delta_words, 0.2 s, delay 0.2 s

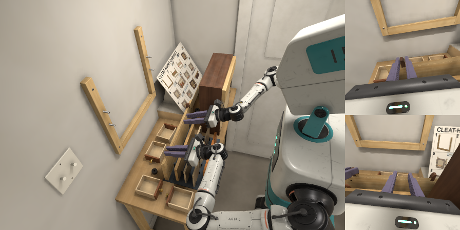R -14 849 812, -89 34 29, 34 10 94, 40. L -119 868 625, -88 34 33, 35 0 94, 19. Base. Camera 1040, -8 70 71, 99 11 0

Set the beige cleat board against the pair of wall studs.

R tipaway 0 L up 1 close 19 B500500500
